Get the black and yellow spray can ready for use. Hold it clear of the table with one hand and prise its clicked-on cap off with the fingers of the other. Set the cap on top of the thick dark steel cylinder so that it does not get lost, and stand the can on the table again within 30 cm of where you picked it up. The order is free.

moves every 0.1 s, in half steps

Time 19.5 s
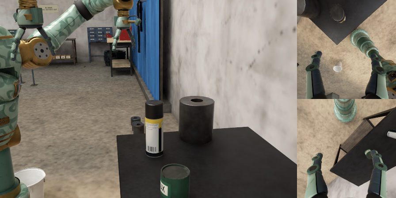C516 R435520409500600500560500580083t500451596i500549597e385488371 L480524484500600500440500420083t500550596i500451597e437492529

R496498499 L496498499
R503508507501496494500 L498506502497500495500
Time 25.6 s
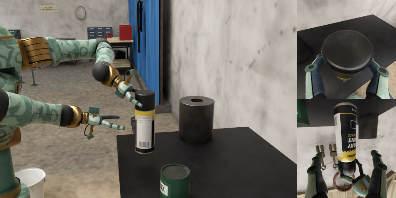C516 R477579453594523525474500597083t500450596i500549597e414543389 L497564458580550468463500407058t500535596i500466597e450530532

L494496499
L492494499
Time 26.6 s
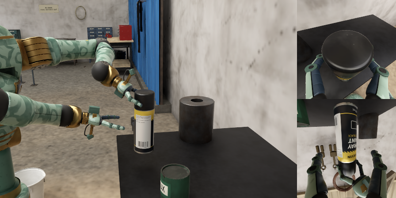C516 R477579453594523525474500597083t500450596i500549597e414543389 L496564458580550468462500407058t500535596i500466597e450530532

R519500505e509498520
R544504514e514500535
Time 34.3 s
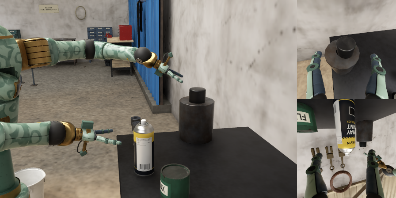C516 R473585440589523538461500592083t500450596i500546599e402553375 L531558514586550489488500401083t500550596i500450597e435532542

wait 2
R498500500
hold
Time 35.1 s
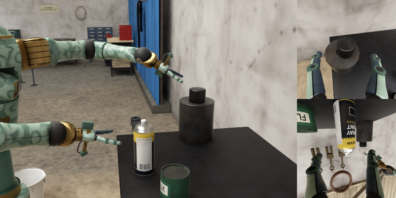C516 R474585440589523538461500592083t500450596i500546599e402553375 L531558514586550489488500401083t500550596i500450597e435532542

hold
hold
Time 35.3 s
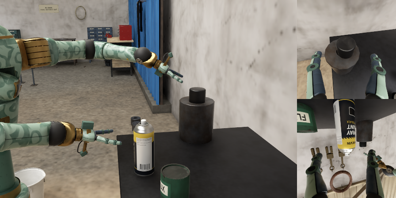C516 R474585440589523538461500592083t500450596i500546599e402553375 L531558514586550489488500401083t500550596i500450597e435532542

hold
hold
Ri500503498
Ri500503498
Ri500503498
hold
hold
hold
hold
hold
hold
hold
hold
hold
hold
hold
hold
hold
hold
Ri500503498
Ri500503498
Ri500503498
hold
hold
hold
hold
hold
hold
hold
hold
hold
hold
hold
hold
hold
Ri500503498
Ri500503498
Ri500503498
hold
hold
hold
hold
hold
hold
hold
hold
hold
hold
hold
hold
hold
hold
Ri500503498
Ri500503498
Ri500503498
hold
hold
hold
hold
hold
hold
hold
hold
hold
hold
hold
hold
hold
Ri500503498
Ri500503498
Ri500503498
hold
hold
hold
hold
hold
hold
hold
hold
hold
hold
hold
hold
hold
hold
Ri500503498
Ri500503498
Ri500503498
hold
hold
hold
hold
hold
hold
hold
hold
hold
hold
hold
hold
hold
hold
Ri500503498
Ri500503498
Ri500503498
hold
hold
hold
hold
hold
hold
hold
hold
hold
hold
hold
hold
hold
Ri500503498
Ri500503498
Ri500503498
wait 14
Ri500503498
Ri500503498
Ri500503498
done
